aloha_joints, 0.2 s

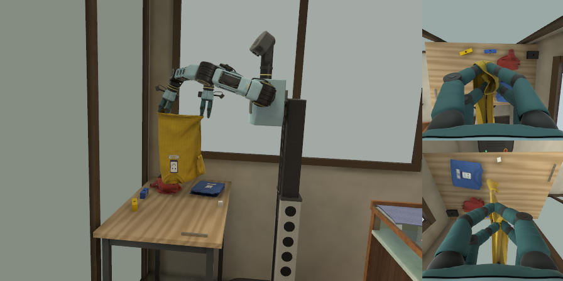R joints 119 30 -100 119 110 -82 -4, 368 -51 1302, 8 1 -100, 1 100 1, 0, tips 19 -2 131, 19 7 133, -19 20 132, -19 6 127. L joints 109 3 -104 64 -83 71 -29, 601 -40 1303, 36 -10 -93, -2 -100 10, 0, tips 19 -3 129, 19 -18 132, -19 -8 132, -19 7 128. Torso joints 941. Base. Camera 163 1735 1450, 9 -98 -16, -99 -10 4
[1.901, 0.059, -1.815, 1.116, -1.450, 1.245, -0.513, 0.00, 0.019, -0.003, 0.129, 0.019, -0.018, 0.132, -0.019, -0.008, 0.132, -0.019, 0.007, 0.128, 2.085, 0.530, -1.747, 2.075, 1.916, -1.433, -0.075, 0.00, 0.019, -0.002, 0.131, 0.019, 0.007, 0.133, -0.019, 0.020, 0.132, -0.019, 0.006, 0.127, 0.941, 0.000, 0.000, 0.000]

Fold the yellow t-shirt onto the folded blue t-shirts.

[1.893, 0.060, -1.824, 1.121, -1.456, 1.231, -0.509, 0.00, 0.019, -0.024, 0.114, 0.019, 0.023, 0.106, -0.019, 0.029, 0.104, -0.019, -0.021, 0.108, 2.084, 0.530, -1.762, 2.085, 1.910, -1.418, -0.072, 0.00, 0.019, 0.025, 0.113, 0.019, -0.031, 0.102, -0.019, -0.021, 0.107, -0.019, 0.033, 0.104, 0.928, 0.000, 0.000, -0.001]
